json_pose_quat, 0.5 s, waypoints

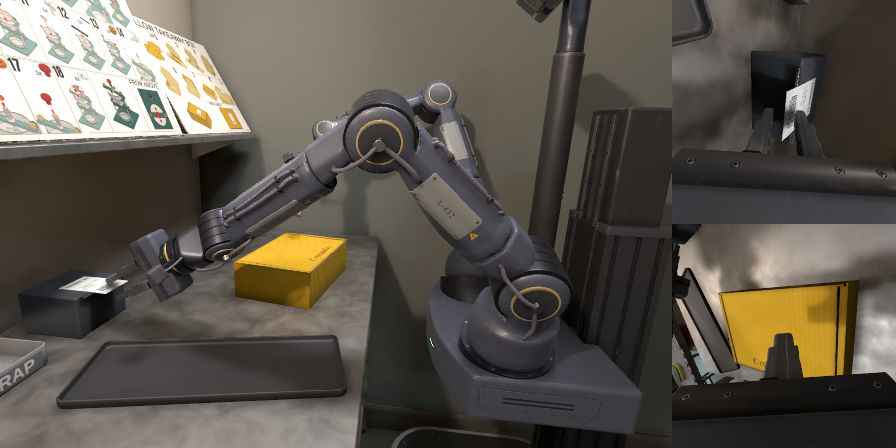R 505 -126 152, 20 52 -83, -16 -82 -55, 0. L 752 224 76, 88 -1 -48, 48 -1 88, 23. Base. Camera 290 839 365, 12 -96 -24, -99 -13 3
{"right": {"position": [0.505, -0.126, 0.152], "rotation": [0.283, -0.950, 0.106, -0.075], "gripper": 0.000}, "left": {"position": [0.752, 0.224, 0.076], "rotation": [0.361, 0.615, 0.602, 0.358], "gripper": 0.023}, "base": [0.000, 0.000, 0.000]}

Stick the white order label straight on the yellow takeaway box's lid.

{"right": {"position": [0.504, -0.126, 0.152]}, "left": {"position": [0.753, 0.224, 0.076], "rotation": [0.364, 0.614, 0.604, 0.357], "gripper": 0.015}}
